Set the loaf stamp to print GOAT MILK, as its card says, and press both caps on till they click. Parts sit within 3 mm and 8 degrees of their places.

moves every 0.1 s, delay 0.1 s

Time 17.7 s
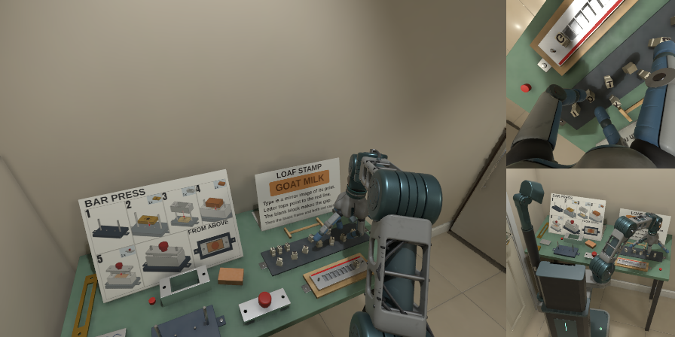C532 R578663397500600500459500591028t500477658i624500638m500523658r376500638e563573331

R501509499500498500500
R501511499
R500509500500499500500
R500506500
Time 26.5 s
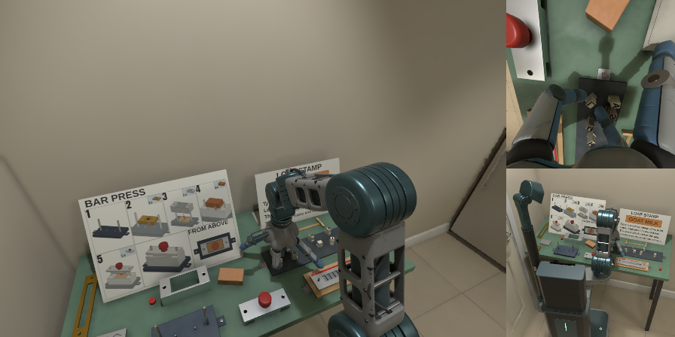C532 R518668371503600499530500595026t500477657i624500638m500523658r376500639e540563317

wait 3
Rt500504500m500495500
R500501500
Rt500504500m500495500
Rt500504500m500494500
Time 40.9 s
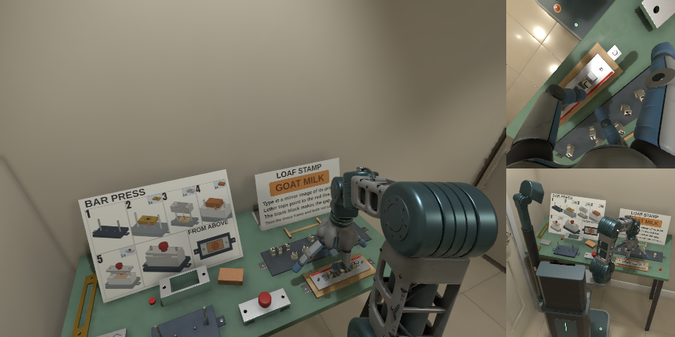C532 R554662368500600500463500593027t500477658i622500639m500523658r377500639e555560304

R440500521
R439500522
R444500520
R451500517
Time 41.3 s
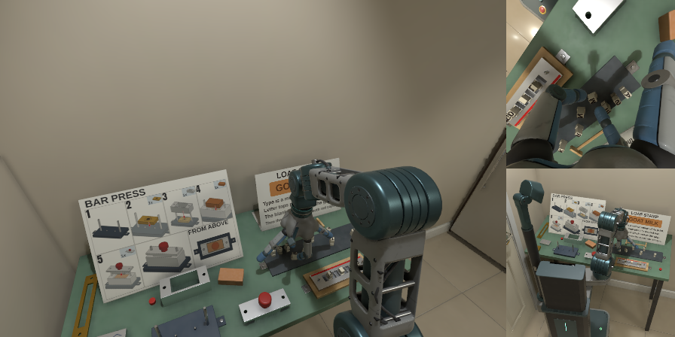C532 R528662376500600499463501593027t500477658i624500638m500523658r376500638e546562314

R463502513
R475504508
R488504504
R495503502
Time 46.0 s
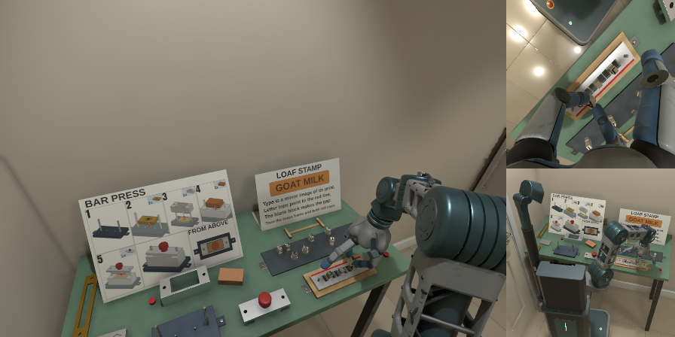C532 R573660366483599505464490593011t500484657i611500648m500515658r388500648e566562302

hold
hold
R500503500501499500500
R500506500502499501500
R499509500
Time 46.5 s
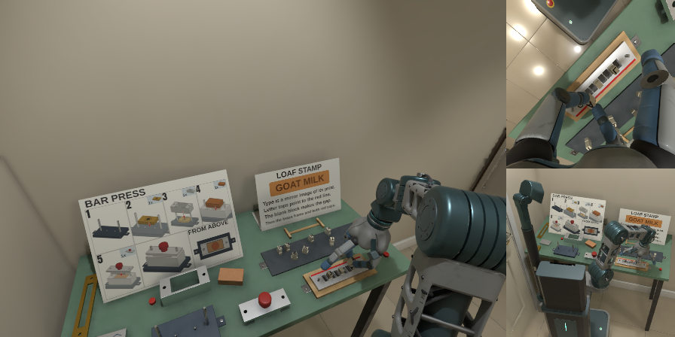C532 R573661366483598505463489592011t500484657i611500648m500515658r388500648e566562302

R499509500
R499508500
R499507499
R500505499
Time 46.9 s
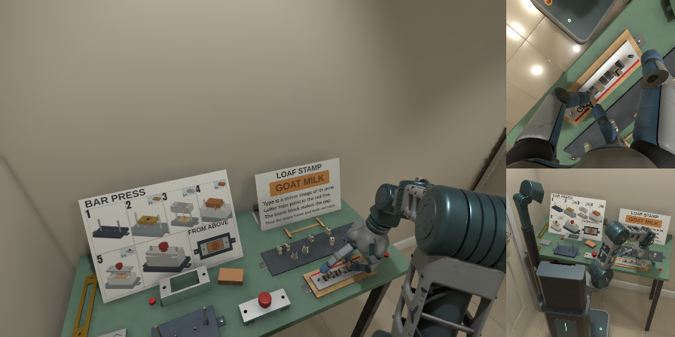C532 R573664366483598506463488592011t500484657i611500648m500515658r388500648e567563303

R501503500
R502502499
R503501499
R502500499500500498500
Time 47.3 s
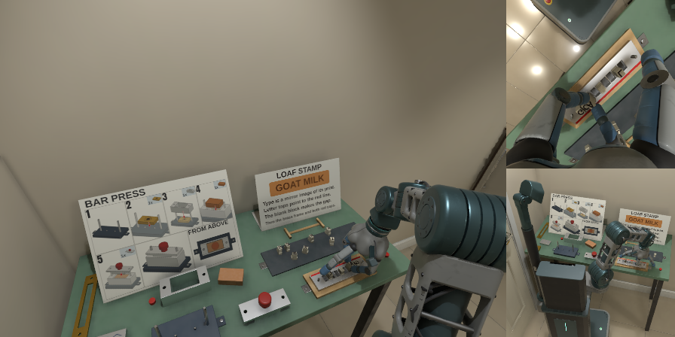C532 R573666365483598506463488592011t500484657i611500648m500515658r388500648e567563304

R500501500499500496500
R497502500498500493500
R496503501497500491500
R495504501497500490500
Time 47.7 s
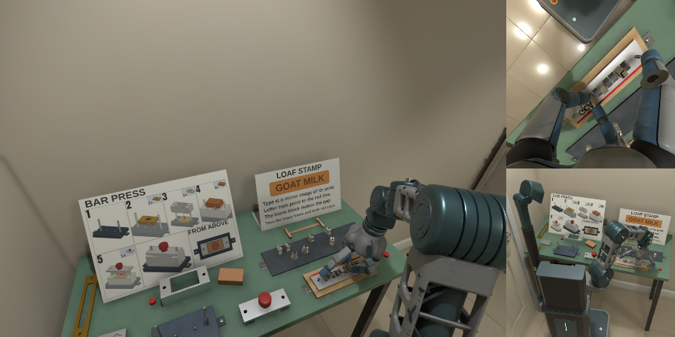C532 R573667366491600504462493592011t500485657i611500648m500515658r388500648e564563305

R496504501497500491500
hold
R499501500
hold
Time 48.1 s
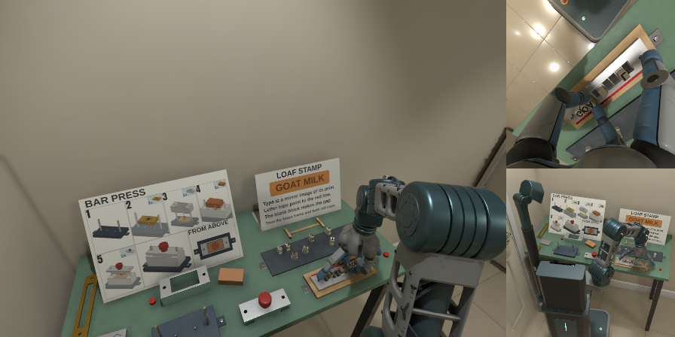C532 R572668366499600501462498592011t500485657i611500648m500515658r388500648e561562306

hold
Rt500501500m500497499
R500501500t500501500m500501500
R500499500t500498500m500502500
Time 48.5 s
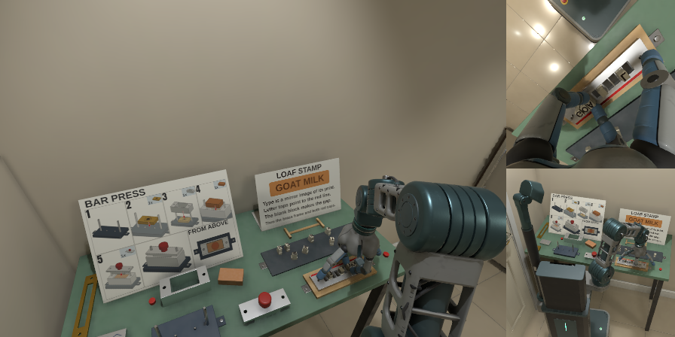C532 R572668366499600501462499592012t500484658i611500648m500515658r388500648e562562306

R500495500t500496500m500504500
R500488500t500492499i504500498m500508499r497500498
R499483501t500494500i508500495m500506500r492500494
R498487507500503500500t500497500i509500493m500504500r490500493
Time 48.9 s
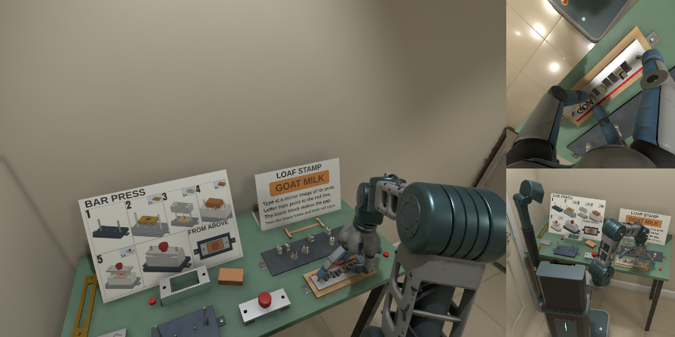C532 R572665366499600501462499592023t500479657i613500647m500521658r387500647e561562305

R497494515500508500500i508500494m500501500r492500493
R494499528499515500500i506500495r495500495
R491499539499521499500r497500497
R490500545499524499500
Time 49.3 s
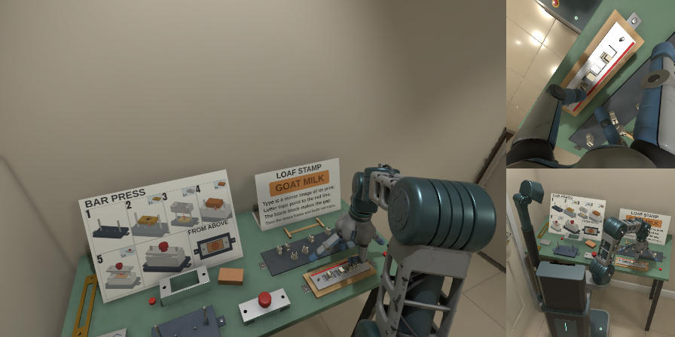C532 R570662377500600500482500598027t500477658i623500639m500523658r377500639e559563313

R491501545500523500500e496513537
R493503536501518500500
R495505524501513499500
R497504512
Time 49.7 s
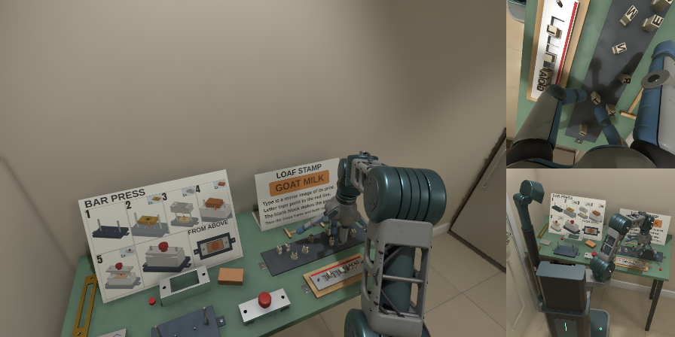C532 R567663391500600500508500600027t500477658i624500638m500523658r376500638e558567325

R499502504500502500500
R500501500
hold
hold
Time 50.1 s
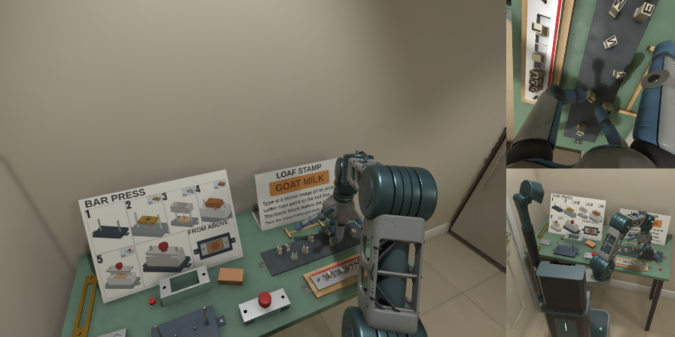C532 R566664393500600500512500599027t500477658i624500638m500523658r376500638e557569328

hold
hold
R500504500
R500509500501499500500
R500511500
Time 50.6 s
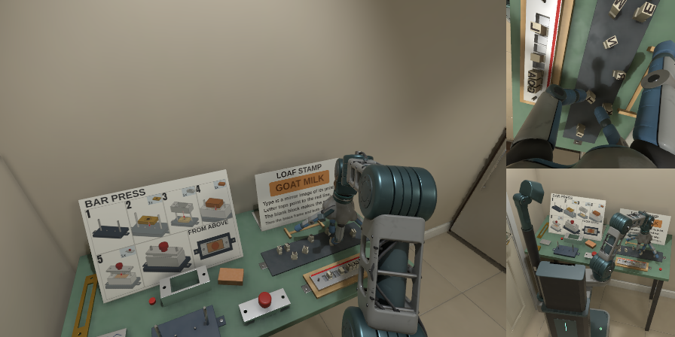C532 R566665393500600500511500599027t500477658i624500638m500523658r376500638e557569328

R500509500
R500505500
hold
hold
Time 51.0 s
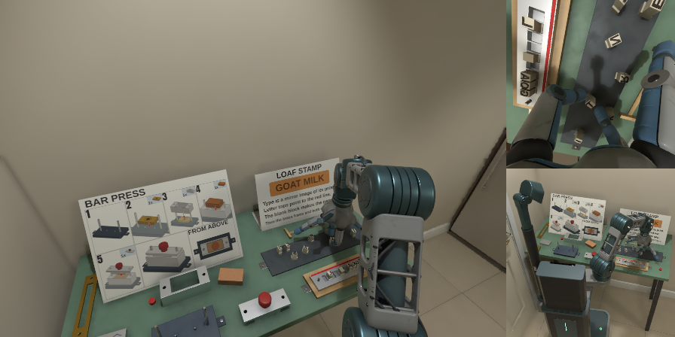C532 R566668393500600501511499599027t500477658i624500638m500523658r376500638e557570329

R500500500
Rt500505500m500494500
R500501500
Rt500505500m500494500
R500501500t500505500m500494500
Rt500505500m500494500
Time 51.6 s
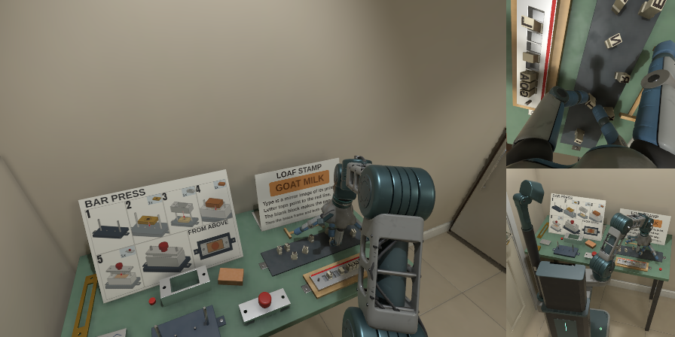C532 R566668393500600501511499599016t500482658i624500638m500517658r376500638e557570330

Rt500505500m500494500
Rt500502498m500496497r501500501
R500500500t500503497i497500503m500494496r505500504
R500498500i496500504r506500505
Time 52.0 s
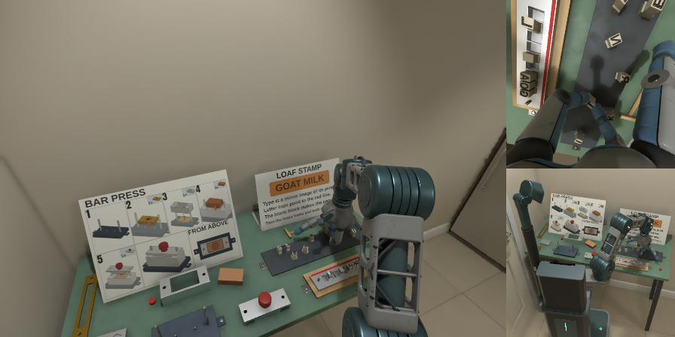C532 R566668393500600501511499599011t500484658i624500638m500515659r376500638e558570330

R500489500i495500504m500495497r506500505
R500481500t500503499i496500503r505500504
R499477500i497500503r505500504
R499478499499503500500i494500504r505500504
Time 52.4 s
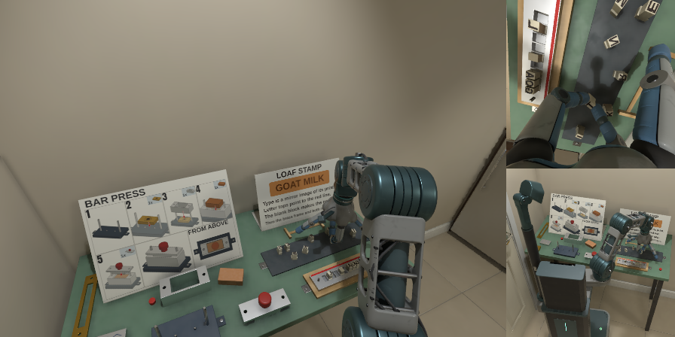C532 R566664393500600501511499599011t500484657i619500643m500515657r383500644e557568328

R500486496499510501500
R502495493500518501500
R502499489500530502500i498500502
R502499485500540503500
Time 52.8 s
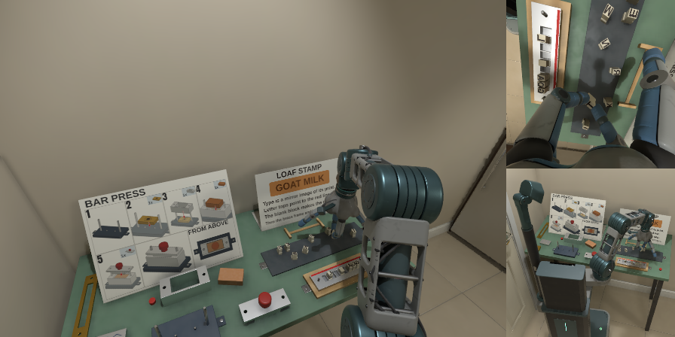C532 R567658391499600501530500595011t500484657i613500647m500515657r388500648e557566324

R503500482499547503500e505495484
R503500480499552504500i501500499m500496498r501500500
R503500479498554505500i504500497
R502500480497554505500
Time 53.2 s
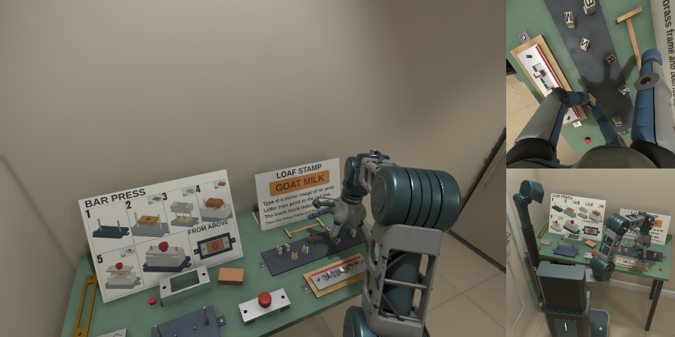C532 R567658383495600502585504552011t500484657i613500648m500515657r388500648e558563317

R503500480496553505500i501500499
R503500479496553505500i501500499
R503500479495554505500
R503500480494553505500i498500501e500497486
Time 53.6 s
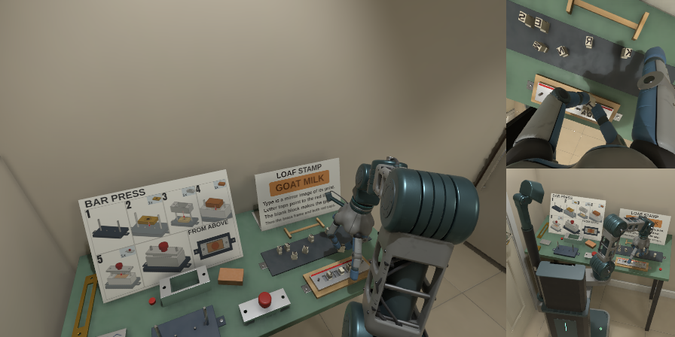C532 R568658376490599503598510485011t500484657i615500646m500515657r389500648e558561312

R502500481494550505500e500497486
R503500482494547505500i496500503
R502499486495538504500
R501500491496527503500
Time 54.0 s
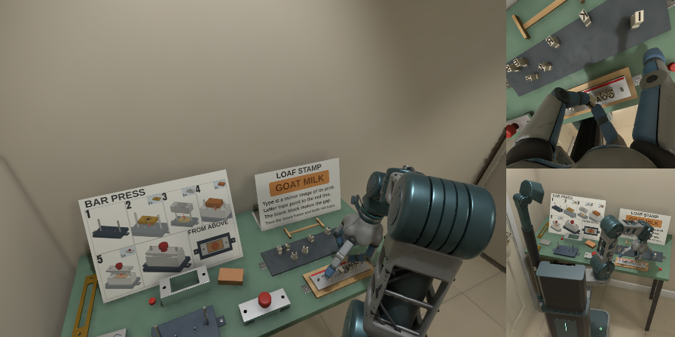C532 R570658368485599504560512421011t500484657i613500647m500515657r389500648e557560306

R501502495497515502500
R501505497498506501500
R500505499
R500503500500500500500
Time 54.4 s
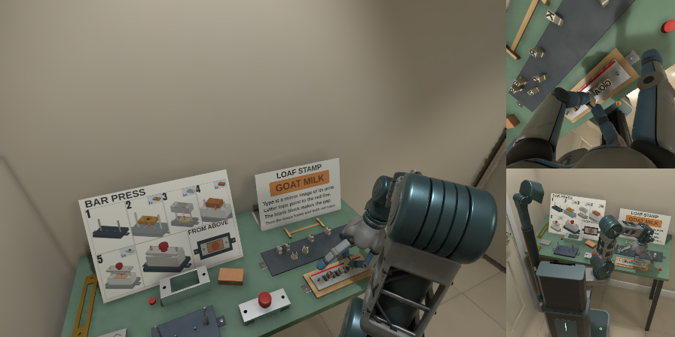C532 R570659364483598504537510407011t500484657i612500648m500515657r389500648e556560305

hold
hold
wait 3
R500503500500499500500
R500506500
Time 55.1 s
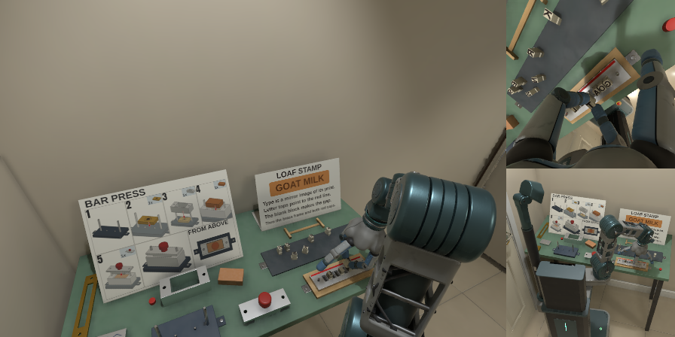C532 R570660365483598504537510407011t500484657i612500648m500515657r389500648e556560305

R500509500500499499500
R500510500
R499509500
R499507500
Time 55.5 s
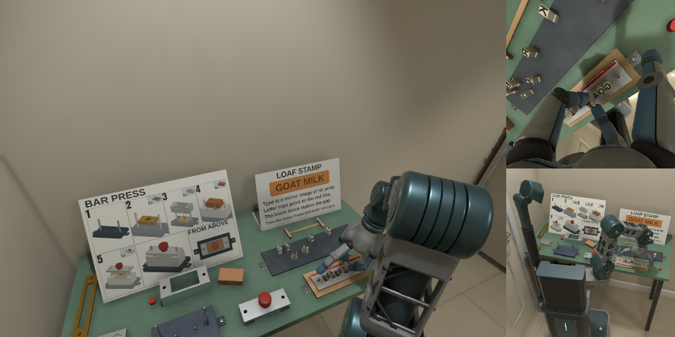C532 R570664365484599504538510408011t500484657i612500648m500515657r389500648e557560307

R499504500
R500502499
R502501499
R503501499
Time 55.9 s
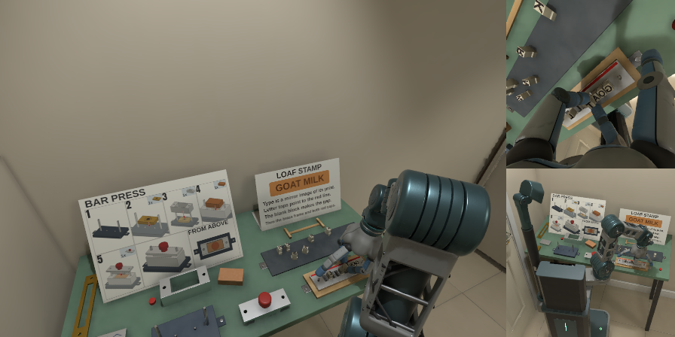C532 R570665365484599504538510408011t500484657i612500648m500515657r389500648e557560308

R502501499500500499500
R500501500499500497500
R497502500498500493500
R495504501497500490500
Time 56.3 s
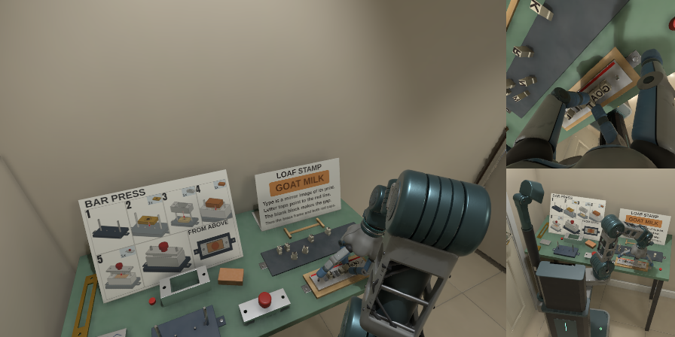C532 R571666364486599503538509408011t500484657i612500648m500515657r389500648e557560308

R495504501497500490500
R496504501497500492500
R498502501499500495500
hold
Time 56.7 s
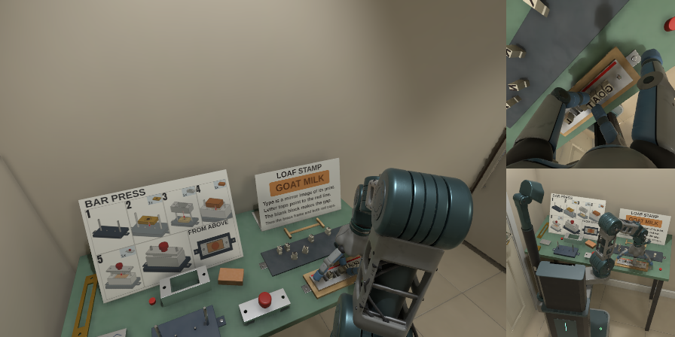C532 R569668365499600499539499408011t500484657i612500648m500515657r389500648e552560310

hold
hold
R500501500t500502499m500497499
Rt500501500m500499500
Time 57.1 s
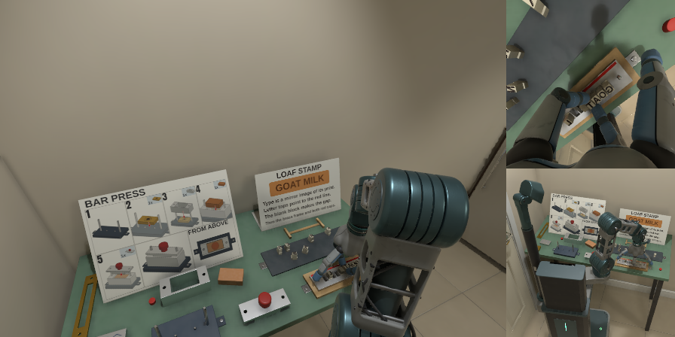C532 R569668365500600499539499408011t500484657i612500648m500515657r389500648e551560310

R500499499t500499500m500501500
R500495500t500497500m500503500
R500488500t500495500m500505500
R499483501500499500500t500493500i506500496m500507500r494500496
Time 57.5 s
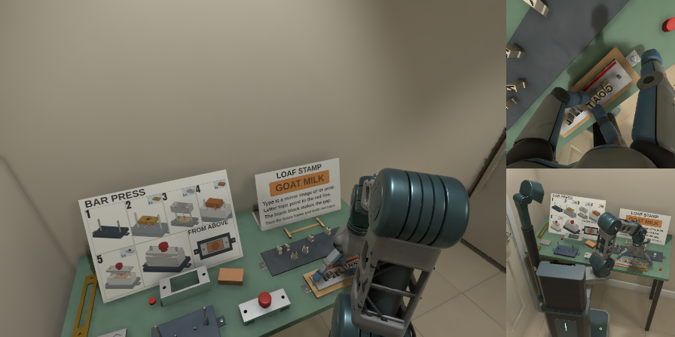C532 R569667365500600499539499408014t500483657i612500648m500517658r389500648e551559309

R494486502500495500500t500496500i509500493r492500494
R487494504499489500500t500498500i509500492m500503500r492500494e500500498
R476499508499478500500i507500494r493500495
R465500512500467500500
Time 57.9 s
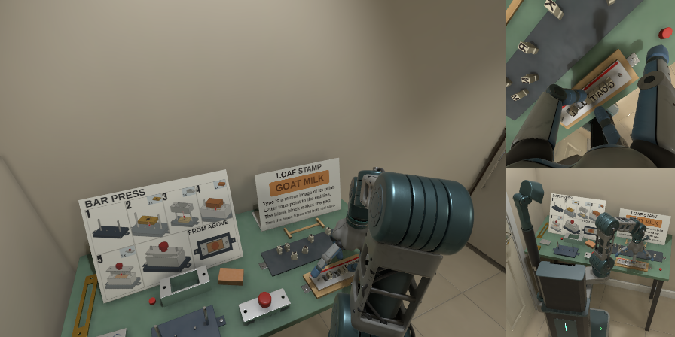C532 R565662366501600499549499413026t500477657i620500642m500523658r381500642e550559307

R453500517500457501500i503500497r496500497
R447500518500451501500
R448500518500452501500
R453500516501457501500r499500499
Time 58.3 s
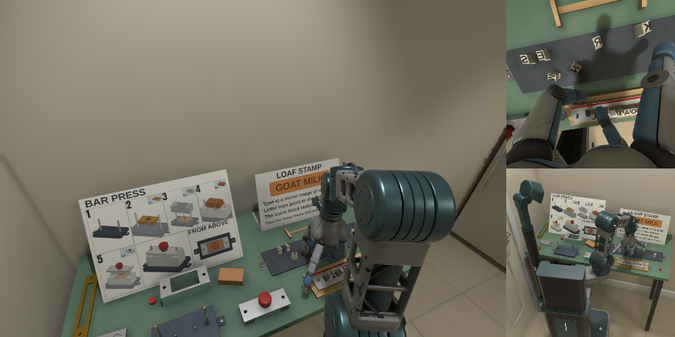C532 R548662372500600499588499453026t500477657i624500638m500523658r377500639e546559310

R465502512501467500500
R477504507500478500500
R488504504500489501500
R495503502500496501500
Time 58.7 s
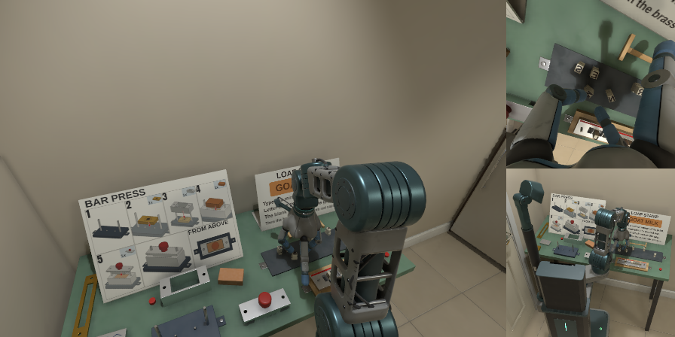C532 R532663377501600500600499501027t500477657i624500638m500523658r376500638e541560316

R499502500500499500500
hold
hold
hold
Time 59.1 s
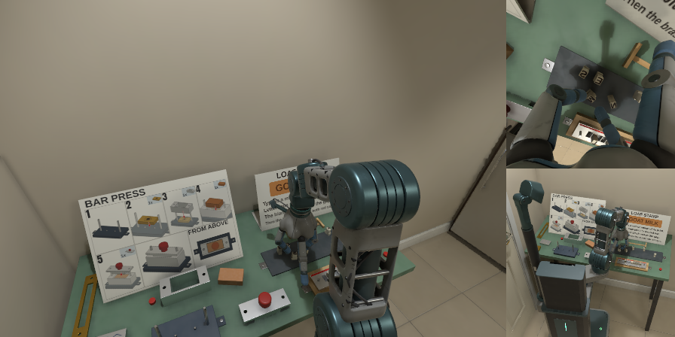C532 R531664377500600500600500506027t500477657i624500638m500523658r376500638e540560317

hold
R501504500
R501509500
R500511500
R499510500
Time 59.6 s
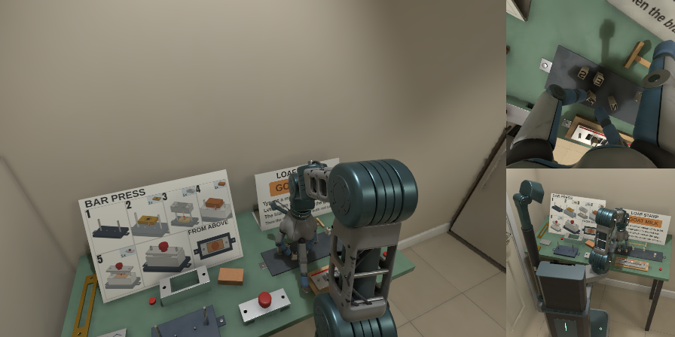C532 R531666377500600499600500505027t500477657i624500638m500523658r376500638e540560318

hold
hold
R501500500
hold
R500500500
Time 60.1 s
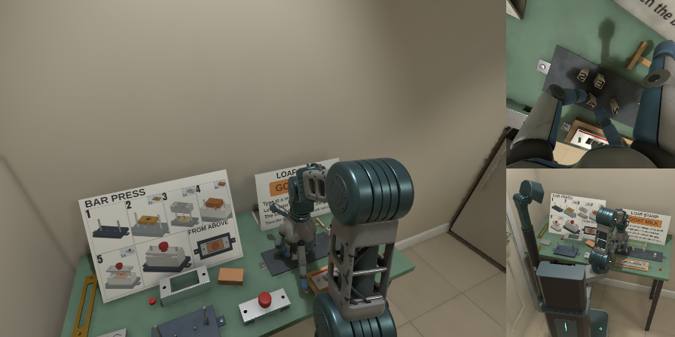C532 R531668378500600500600500505027t500477657i624500638m500523658r376500638e540561320

hold
Rt500505500m500494500
R500501500
Rt500505500m500494500
Rt500505500m500494500
